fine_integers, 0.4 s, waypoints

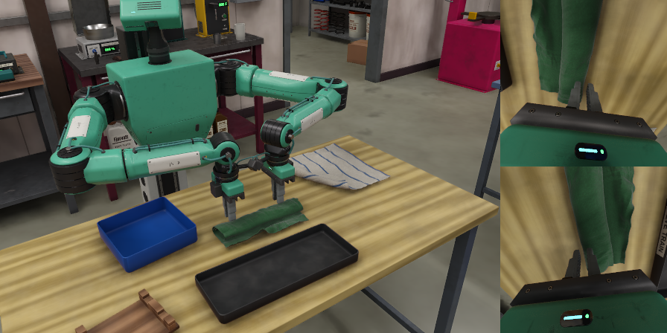R 567 -37 42, 1 1 -100, 100 -5 1, 13. L 574 124 42, 1 0 -100, -100 5 -1, 13. Base. Camera 1462 -489 736, -76 44 -48, 53 85 -4
56676,-3694,4160,22763,21608,185,1322,57407,12382,4236,-21665,22671,-101,1257,0,0,0

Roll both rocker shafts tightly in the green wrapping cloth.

59231,-3848,3238,22761,21602,191,1322,60061,12275,3291,-21667,22682,-86,1257,1,-10,-2
